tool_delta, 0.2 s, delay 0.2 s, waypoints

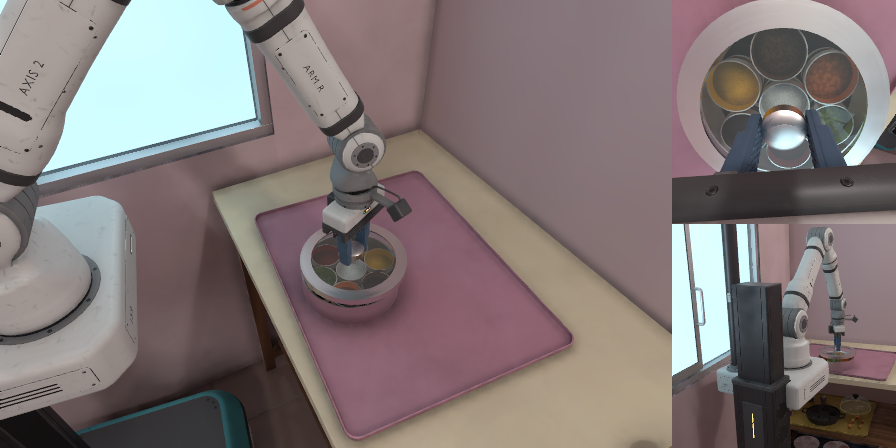R 21 580 553, -1 100 0, -61 -1 -79, 37. Base. Camera 680, -1 68 73, 100 2 0

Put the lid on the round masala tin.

R495501505500500500490 B500500500
